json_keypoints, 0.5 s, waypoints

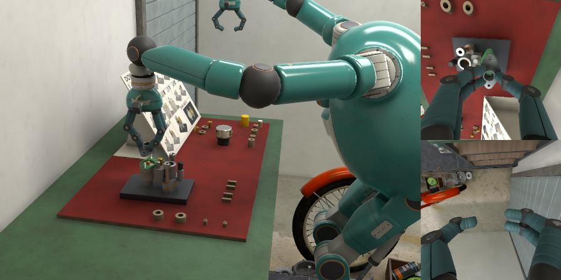R 540 -526 298, 1 0 -100, 100 1 1, 42, tips 0 -30 129, 12 29 130, -12 29 130. L 615 368 153, 0 0 -100, 100 2 0, 14, tips 0 15 145, 12 -16 146, -12 -15 146. Base. Camera 262 1387 610, 16 -91 -39, -98 -19 2
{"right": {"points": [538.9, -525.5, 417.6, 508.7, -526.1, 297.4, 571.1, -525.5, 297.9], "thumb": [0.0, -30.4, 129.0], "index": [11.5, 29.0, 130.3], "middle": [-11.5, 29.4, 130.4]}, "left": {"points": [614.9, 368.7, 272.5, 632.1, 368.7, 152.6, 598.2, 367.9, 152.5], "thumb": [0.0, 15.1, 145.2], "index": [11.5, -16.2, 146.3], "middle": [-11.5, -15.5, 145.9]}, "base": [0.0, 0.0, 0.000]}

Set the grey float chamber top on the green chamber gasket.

{"right": {"points": [539.0, -525.7, 417.4, 508.9, -526.3, 297.2, 570.9, -525.7, 297.6], "thumb": [0.0, -30.0, 129.0], "index": [11.5, 28.9, 130.4], "middle": [-11.5, 29.1, 130.3]}, "left": {"points": [615.9, 369.4, 262.1, 626.5, 370.0, 142.2, 606.2, 369.4, 142.1], "thumb": [0.0, 7.2, 142.3], "index": [11.5, -9.4, 144.3], "middle": [-11.5, -10.9, 144.3]}, "base": [0.0, 0.1, 0.000]}
